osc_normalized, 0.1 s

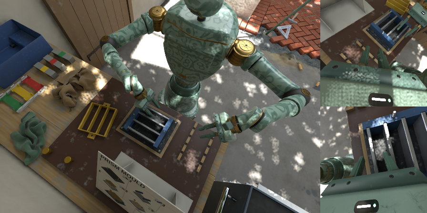R 516 -11 75, 1 61 -79, 100 -2 1, 54. L 543 250 193, 42 -60 -68, -82 -57 -1, 24. Base. Camera 787 158 815, -38 -19 -91, -50 86 3

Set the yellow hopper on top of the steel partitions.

[0.008, -0.067, 0.084, 0.013, -0.003, -0.069, 0.02, 0.000, 0.000, 0.000, 0.000, 0.000, 0.000, 0.57, 0.000, 0.000, 0.000]
